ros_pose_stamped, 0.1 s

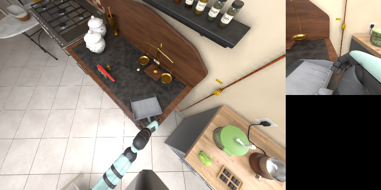R 348 64 100, 27 46 -85, 87 -49 0, 62, tips 15 8 125, 24 86 125, 5 86 125, -14 86 122, -36 86 110. Base. Camera 239 40 866, 26 26 -93, 71 -70 0
pose: {position: {x: 0.3477, y: 0.0642, z: 0.1005}, orientation: {x: -0.831, y: -0.483, z: -0.240, w: 0.138}}
gripper: {position: 0.0623}
thumb: {thumb_x: 0.0151, thumb_y: 0.0085, thumb_z: 0.1246}
index: {index_x: 0.0240, index_y: 0.0856, index_z: 0.1255}
middle: {middle_x: 0.0050, middle_y: 0.0859, middle_z: 0.1253}
ring: {ring_x: -0.0142, ring_y: 0.0857, ring_z: 0.1218}
little: {little_x: -0.0362, little_y: 0.0857, little_z: 0.1096}
base: {forward: 0.0000, left: 0.0000, turn_left: 0.000}

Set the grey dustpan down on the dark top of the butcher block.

pose: {position: {x: 0.3456, y: 0.0664, z: 0.0805}, orientation: {x: -0.831, y: -0.483, z: -0.239, w: 0.138}}
gripper: {position: 0.0536}
thumb: {thumb_x: 0.0151, thumb_y: 0.0135, thumb_z: 0.1246}
index: {index_x: 0.0240, index_y: 0.0806, index_z: 0.1255}
middle: {middle_x: 0.0050, middle_y: 0.0809, middle_z: 0.1253}
ring: {ring_x: -0.0142, ring_y: 0.0807, ring_z: 0.1218}
little: {little_x: -0.0352, little_y: 0.0817, little_z: 0.1096}
